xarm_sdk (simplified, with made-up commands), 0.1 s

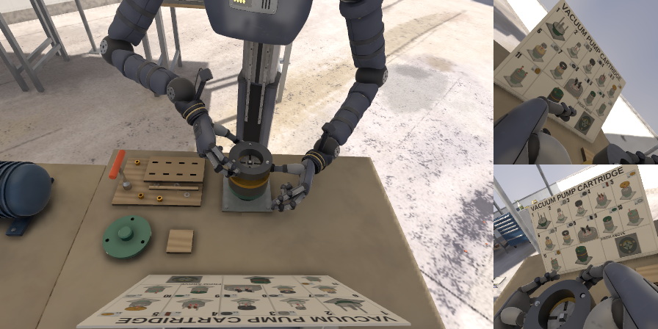R 405 47 993, -7 85 -52, 100 7 -2, 89, tips 7 -5 123, 20 101 124, 3 98 125, -10 43 56, -22 41 51. L 445 141 955, 42 -91 -5, -91 -42 -1, 96, tips 15 12 123, 23 -105 125, 7 -106 126, -10 -40 66, -21 -39 60. Base. Camera 864 145 1490, -65 -11 -75, -23 97 6
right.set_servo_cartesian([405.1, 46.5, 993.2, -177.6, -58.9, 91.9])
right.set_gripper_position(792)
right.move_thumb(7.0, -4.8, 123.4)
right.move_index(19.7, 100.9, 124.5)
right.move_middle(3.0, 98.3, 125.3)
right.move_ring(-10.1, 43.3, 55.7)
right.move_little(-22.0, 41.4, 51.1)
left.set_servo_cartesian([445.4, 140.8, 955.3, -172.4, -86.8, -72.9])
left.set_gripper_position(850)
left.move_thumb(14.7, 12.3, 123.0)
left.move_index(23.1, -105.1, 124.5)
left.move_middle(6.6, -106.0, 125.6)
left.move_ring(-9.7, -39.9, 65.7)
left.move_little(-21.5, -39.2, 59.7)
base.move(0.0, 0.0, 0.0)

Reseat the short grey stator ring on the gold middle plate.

right.set_servo_cartesian([405.8, 52.4, 1004.3, -180.1, -59.9, 95.0])
right.set_gripper_position(660)
right.move_thumb(16.4, 44.6, 119.7)
right.move_index(21.6, 74.6, 126.5)
right.move_middle(6.4, 77.5, 124.2)
right.move_ring(-10.4, 42.8, 55.8)
right.move_little(-21.3, 40.5, 51.8)
left.set_servo_cartesian([445.6, 139.4, 956.3, -172.2, -86.9, -73.1])
left.move_thumb(14.8, 12.3, 123.1)
left.move_index(23.2, -105.9, 124.5)
left.move_middle(6.7, -106.0, 125.6)
left.move_ring(-9.7, -39.8, 65.7)
left.move_little(-21.5, -39.5, 59.1)
